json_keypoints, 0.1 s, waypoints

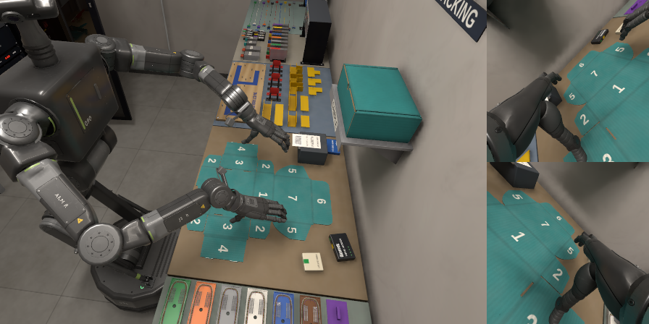R 610 -138 907, 13 4 -99, 96 26 14, 96, tips 15 -36 106, 21 130 107, 4 130 108, -13 131 104, -31 124 85. L 606 133 971, 12 -3 -99, -97 22 -12, 96, tips 15 36 106, 21 -130 107, 4 -131 108, -13 -131 105, -31 -125 83. Base. Camera 613 -671 1733, -7 69 -72, 99 13 2
{"right": {"points": [594.2, -142.2, 1026.1, 554.9, -152.8, 899.1, 665.8, -123.0, 915.3], "thumb": [15.3, -36.0, 106.0], "index": [21.0, 130.1, 106.8], "middle": [3.8, 130.3, 107.8], "ring": [-12.7, 130.6, 104.1], "little": [-30.6, 124.1, 84.6]}, "left": {"points": [591.8, 136.4, 1089.8, 549.9, 146.3, 963.7, 662.1, 120.6, 977.7], "thumb": [15.0, 36.4, 106.3], "index": [21.0, -130.1, 107.1], "middle": [3.8, -130.5, 108.0], "ring": [-12.7, -130.8, 104.5], "little": [-30.7, -125.0, 83.3]}, "base": [0.0, 0.0, 0.000]}

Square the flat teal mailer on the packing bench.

{"right": {"points": [594.8, -142.4, 1020.1, 554.9, -153.2, 893.4, 665.7, -122.7, 909.0], "thumb": [15.4, -36.0, 105.9], "index": [21.0, 130.9, 106.9], "middle": [3.9, 130.3, 107.7], "ring": [-12.6, 130.7, 104.1], "little": [-30.5, 124.6, 83.7]}, "left": {"points": [594.9, 143.1, 1029.6, 554.7, 153.7, 903.0, 665.9, 124.3, 918.4], "thumb": [14.8, 36.5, 106.2], "middle": [3.9, -129.7, 108.8], "ring": [-12.6, -130.6, 104.7], "little": [-30.6, -125.1, 83.2]}, "base": [0.0, 0.4, 0.000]}
